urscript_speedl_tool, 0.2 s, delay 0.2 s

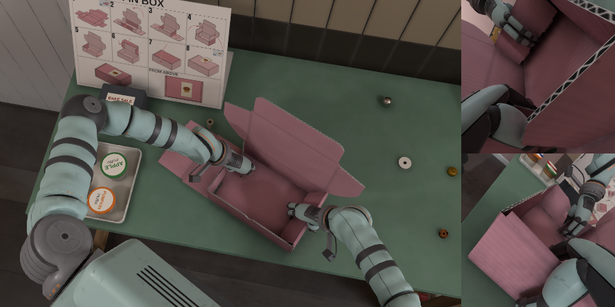R 185 1317 332, 0 100 0, -80 0 60, 47, tips 13 10 104, 17 69 105, 4 69 105. L 33 1332 479, 7 97 22, -97 2 25, 0, tips 15 -35 103, 17 -45 104, 5 -44 103. Base. Camera 1347, 0 93 37, 100 0 0

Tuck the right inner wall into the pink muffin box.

speedl(in_tool([-0.008, -0.012, -0.001, -0.10, 0.01, -0.01]), a=5) # right
rq_move(150) # right
set_thumb([0.000, 0.000, 0.000]) # right
set_index([0.001, -0.009, -0.002]) # right
set_middle([0.000, -0.016, -0.002]) # right
speedl(in_tool([0.000, 0.000, 0.000, 0.00, 0.00, 0.00]), a=5) # left
rq_move(255) # left
set_thumb([0.000, 0.000, 0.000]) # left
set_index([0.000, 0.000, 0.000]) # left
set_middle([0.000, 0.000, 0.000]) # left
set_base([0.000, 0.000, 0.00])
